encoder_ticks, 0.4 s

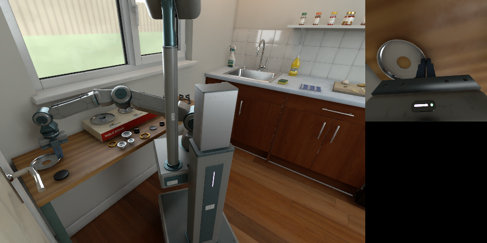R joints -68 70 46 45 -44 78 74, 143 696 15, -1 0 -100, 42 -91 0, 3. Torso joints 429. Base. Camera -701 273 605, 85 -23 -48, -26 -97 0
1279,2840,2575,2562,1552,2930,2890,3,429,0,0,2048

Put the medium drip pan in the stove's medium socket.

1340,2767,2582,2662,1574,2922,2902,0,429,0,0,2048
